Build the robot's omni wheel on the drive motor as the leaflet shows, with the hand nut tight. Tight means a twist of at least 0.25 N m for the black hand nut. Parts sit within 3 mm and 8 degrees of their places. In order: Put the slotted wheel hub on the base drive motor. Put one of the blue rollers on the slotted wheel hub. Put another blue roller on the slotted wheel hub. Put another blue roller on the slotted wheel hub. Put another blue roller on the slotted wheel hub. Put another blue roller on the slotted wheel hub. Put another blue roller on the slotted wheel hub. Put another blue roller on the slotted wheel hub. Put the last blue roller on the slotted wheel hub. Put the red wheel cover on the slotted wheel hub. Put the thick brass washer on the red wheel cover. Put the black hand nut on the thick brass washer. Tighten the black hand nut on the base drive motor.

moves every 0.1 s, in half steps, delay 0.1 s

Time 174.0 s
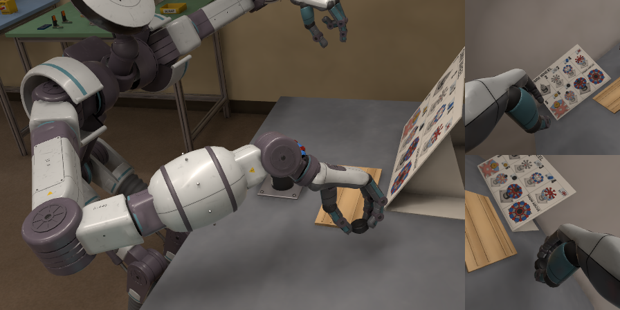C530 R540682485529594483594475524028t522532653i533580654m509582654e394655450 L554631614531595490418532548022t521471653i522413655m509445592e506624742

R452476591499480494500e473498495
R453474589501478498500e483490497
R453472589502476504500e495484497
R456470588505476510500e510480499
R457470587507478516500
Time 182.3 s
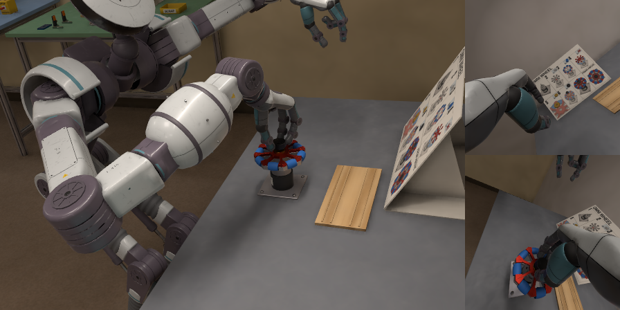C530 R507669549500600500576500565027t521532653i534579654m508582654e410645454 L554631614531595490418532548022t521471653i522413655m509445592e506624742

R501500498500516500500t503525493i498489497m500487496
R501500498498544499500t504529491i497487496m500485495
R500500500498570499500t503530490i498485495m500484494e508492503
R500500500500584500500
R500500500500588500500
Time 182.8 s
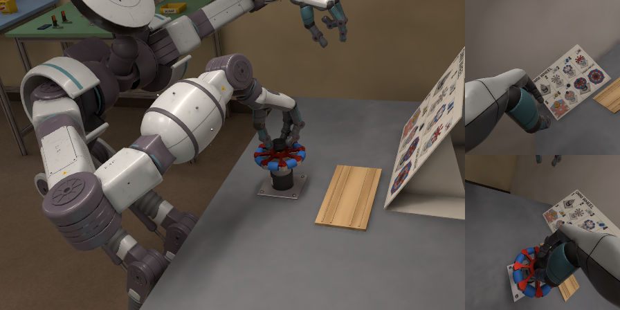C530 R507669548500600501599500516026t522534653i535579654m509582654e412643455 L554631614531595490418532548022t521471653i522413655m509445592e506624742

R500500500498592499500t503529491i497485495
R500500500497594501500e576466534
R499500502497594501500e585456542
R499500502496594502500e585420549
R499500502496594502500e578380556
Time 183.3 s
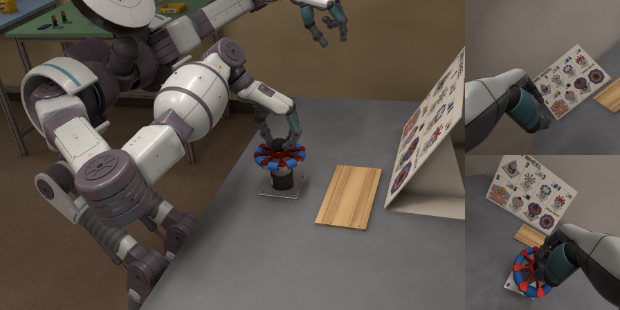C530 R507669548501600502577500436026t523534653i534579654m509582654e430632464 L554631614531595490418532548022t521471653i522413655m509445592e506624742

R499500502496592502500t502526492i497486496m499485495e568362564 Le500502500
R498500499496566502500t501512497i499494498m500493498e542390550
R498500499498526503500t499500500i500500499m501500500e515438526
R499500497499474502500t500499500i500501500m500501500e474474488
R499500497500430500500
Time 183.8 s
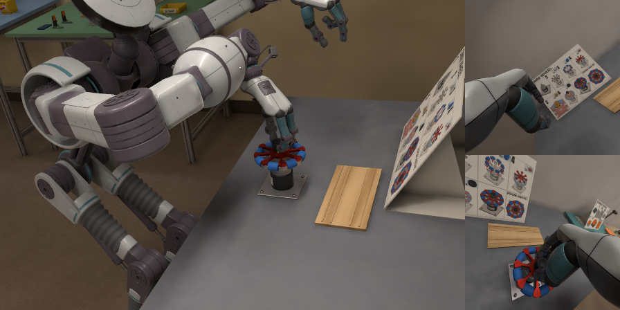C530 R508669548500600500560500420030t523531653i534580654m509583655e436610472 L554631614531595490418532548022t521471653i522413655m509445592e506624742

R497502498500406500500t500500499i500501500m500501499e412520440
R497500498502398501500t499499500i500502500m500502500
R498500499503398499500t498495500i500507500m500505500e401540443
R499500497503402499500t498495500i499508500
R499500497503410499500t499497500i499507500m500503500
